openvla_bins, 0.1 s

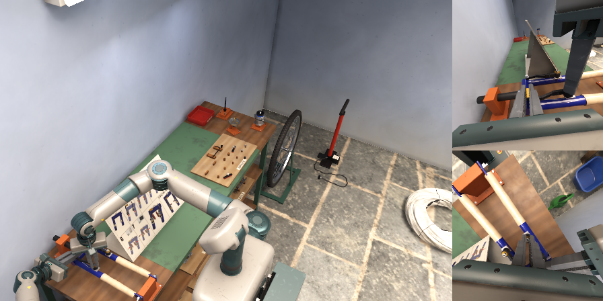R -537 463 1608, -7 75 65, -94 17 -29, 8. L -624 427 1652, 38 -20 90, 89 34 -30, 8. Base. Camera 1568, 6 -75 -66

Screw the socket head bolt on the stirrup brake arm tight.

129 128 128 125 160 156 0 128 128 128 128 128 128 0 128 128 128
